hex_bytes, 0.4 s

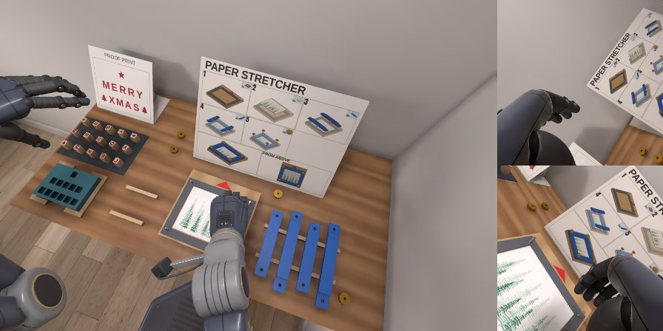R -31 562 154, 9 98 18, -9 -18 98, 46, tips 15 16 125, 21 78 126, 4 77 126, -13 76 122, -28 78 109. L -334 366 279, 25 87 44, -69 47 -54, 96, tips 15 12 123, 21 -106 124, 4 -106 125, -13 -107 122, -28 -104 102. Base. Camera 1470, 3 88 47, 100 -4 0

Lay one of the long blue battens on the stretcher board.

64574679E62E83C4E393A8008407F78067E17FB7FF7D58098007E18008007E87FD8047FE7FE800800800000800800800800800800800800800800800800800800800800800800
